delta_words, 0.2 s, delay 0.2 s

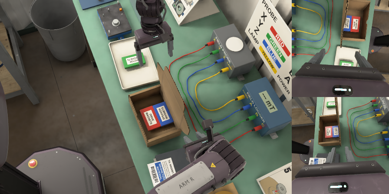R 153 986 315, -22 79 57, 93 0 36, 30. L 42 986 604, 11 95 -29, -93 0 -36, 98. Base. Camera 1142, 1 91 42, 100 -1 0

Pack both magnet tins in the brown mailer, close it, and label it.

R left 7 down 25 away 21 L right 7 down 23 near 20 tipaway 0 close 56 B500500500
